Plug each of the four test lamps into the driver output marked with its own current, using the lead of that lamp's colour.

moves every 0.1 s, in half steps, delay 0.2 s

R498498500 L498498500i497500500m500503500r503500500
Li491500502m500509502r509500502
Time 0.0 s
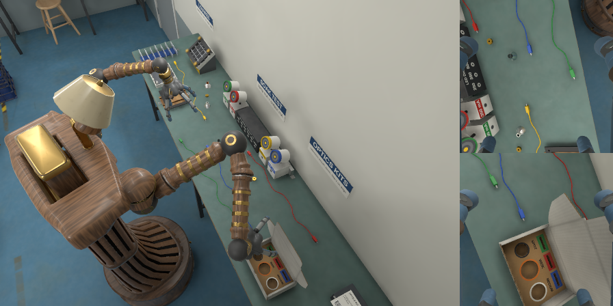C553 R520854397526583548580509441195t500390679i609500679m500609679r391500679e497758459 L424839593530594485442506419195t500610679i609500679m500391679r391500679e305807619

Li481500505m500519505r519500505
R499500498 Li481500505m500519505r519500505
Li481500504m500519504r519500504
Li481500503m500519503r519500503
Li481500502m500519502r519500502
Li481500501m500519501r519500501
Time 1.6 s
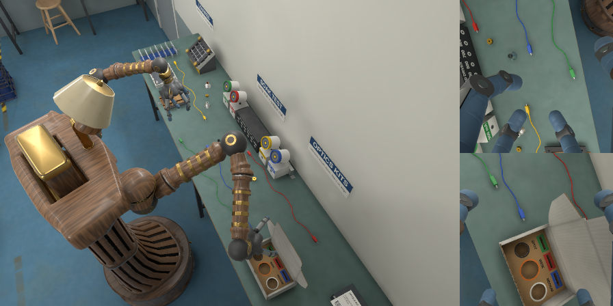C553 R520854397526583548580509441195t500390679i609500679m500609679r391500679e497758459 L424839593530594485442506419119t500610679i536500683m500471679r464500683e305807619

L497498497i489500497m500516491r511500497
Lm500515490
Lm500514489
Ri498500499m500498499r502500499 Lm500514489
Ri481500505m500481505r519500505 Lm500513488
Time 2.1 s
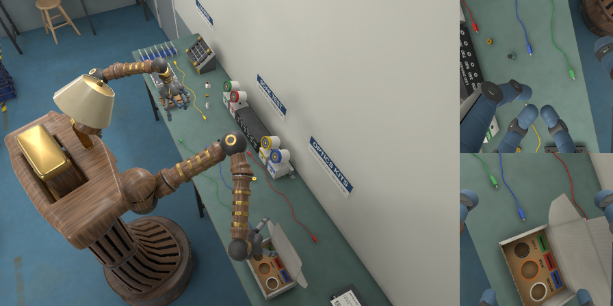C553 R520854397526583548580509441195t500390679i609500679m500609679r391500679e497758459 L423839593530594485442506419095t500610679i520500679m500495665r480500679e305807619

Ri481500505m500481505r519500505 Lm500512487
Ri481500504m500481504r519500504 Lm500511487
Ri481500503m500481503r519500503 Lm500511486
Ri481500502m500481502r519500502 Lm500510486
Ri481500501m500481501r519500501 Lm500509486
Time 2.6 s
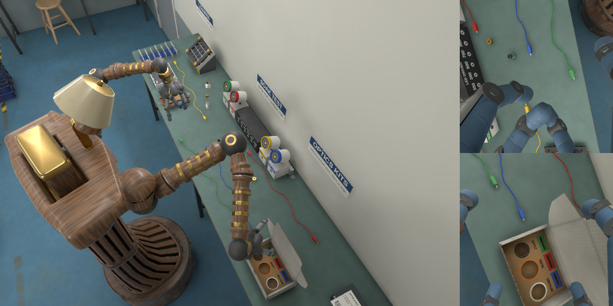C553 R520854397526583548580509441176t500390679i586500684m500586684r414500684e497758459 L423839593530594485442506419075t500610679i520500679m500515644r480500679e305807619

Ri481500500m500481500r519500500 Lm500508485
Ri483500500m500481499r517500500 Lm500506487
Ri485500500m500481498r515500500 Lm500504489
Ri486500500m500481497r514500500 Lm500501492
Ri486500499m500482496r514500499 Lm500500493
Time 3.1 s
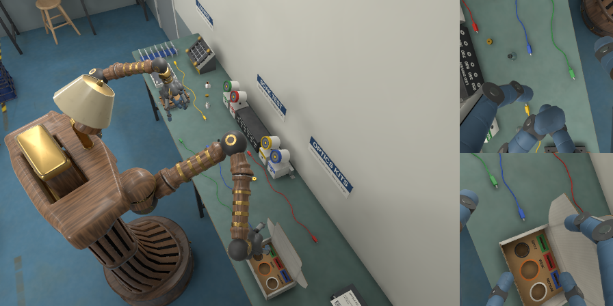C553 R520854397526583548580509441150t500390679i561500685m500560685r439500685e497758459 L423839593530594485442506419064t500610679i520500679m500526625r480500679e305807619

Ri486500498m500482495r514500498 Lm500499494
Ri486500498m500482494r514500498 Lm500499494
Ri487500498m500483493r513500498
R497498497i488500498m500483492r512500498 Lm500500498
Ri488500498m500484492r512500498
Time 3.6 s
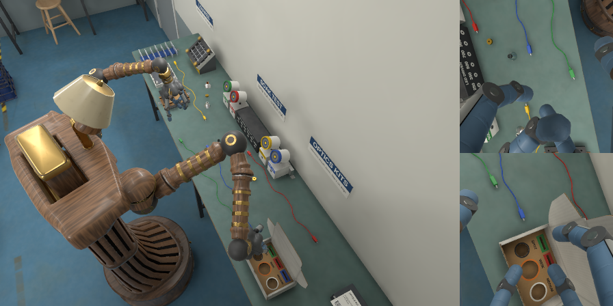C553 R520854397526583548580509441122t500390679i540500683m500532678r460500683e497758459 L424839593530594485442506419064t500610679i520500679m500526614r480500679e305807619

Ri488500497m500484491r512500497
Ri488500497m500485490r512500497
Rm500486490
Rm500486489
R498496500m500487488 L498496500
